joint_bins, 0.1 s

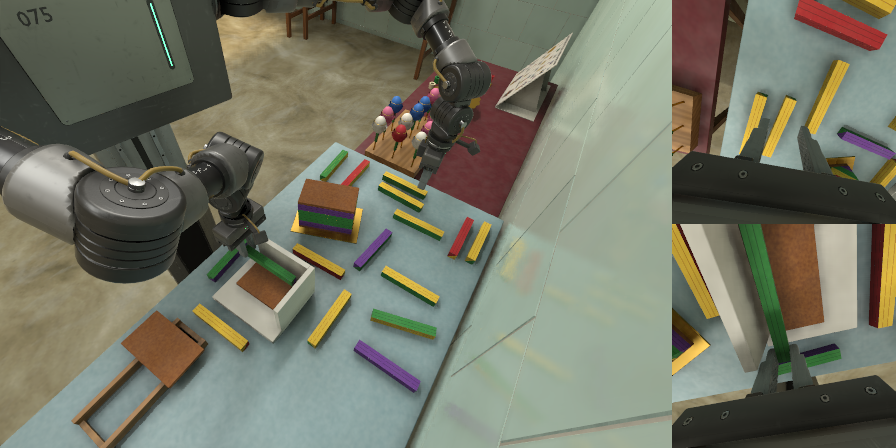R joints 76 -19 -119 104 -69 -18 20, 271 61 76, 0 0 -100, 22 -98 0, 17. L joints 80 69 -109 88 -62 0 -53, 428 554 110, 0 -4 -100, 32 -95 3, 40. Torso joints 918. Base. Camera 708 -108 741, -41 45 -79, 69 72 5

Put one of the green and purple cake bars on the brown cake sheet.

128 128 128 128 128 128 129 34 125 128 123 120 136 130 116 93 128 128 128 128
